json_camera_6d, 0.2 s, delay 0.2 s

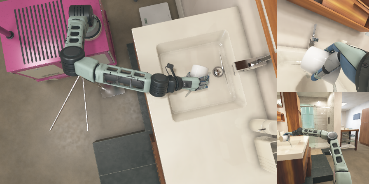R 284 -74 1011, 58 -33 74, 81 27 -52, 73, tips 12 -8 104, 17 79 107, 4 77 106, -10 76 103, -24 87 86. Camera 2118, 0 -8 -100
{"arm": {"position": [0.284, -0.074, 1.011], "rotation": [0.028, -0.907, -0.421, 0.812, 0.266, -0.519], "gripper": 0.073, "thumb": [0.012, -0.008, 0.104], "index": [0.017, 0.079, 0.107], "middle": [0.004, 0.077, 0.106], "ring": [-0.010, 0.076, 0.103], "little": [-0.024, 0.087, 0.086]}}

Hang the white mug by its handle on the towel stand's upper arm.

{"arm": {"position": [0.280, -0.063, 1.005], "rotation": [-0.012, -0.797, -0.603, 0.778, 0.372, -0.507], "gripper": 0.058, "thumb": [0.011, 0.043, 0.101], "index": [0.016, 0.057, 0.108], "middle": [0.005, 0.062, 0.105], "ring": [-0.010, 0.069, 0.103], "little": [-0.024, 0.086, 0.087]}}
